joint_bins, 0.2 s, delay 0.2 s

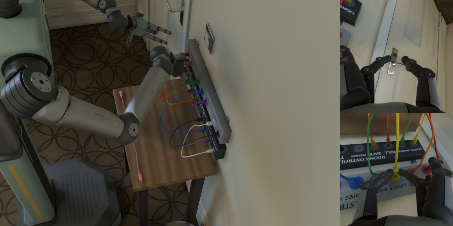R joints 42 6 -57 79 -36 -62 0, 634 105 232, 55 23 -80, -15 97 17, 7, tips 0 -15 145, 23 77 146, 0 10 146, -23 79 145. L joints 20 61 -47 121 -23 -77 29, 540 352 268, 65 36 -67, -58 81 -13, 22, tips 0 21 145, 23 -100 131, 0 -19 147, -23 -100 132. Torso joints 914. Base. Camera 241 -971 1551, 17 55 -82, 97 -24 4

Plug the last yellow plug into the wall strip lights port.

131 126 129 121 128 132 126 0 128 128 128 128 128 128 128 128 128 128 128 128 128 128 128 128 128 128 128 45 128 128 128 128 128 128 128 128 128 128 128 128 128 128 128 128
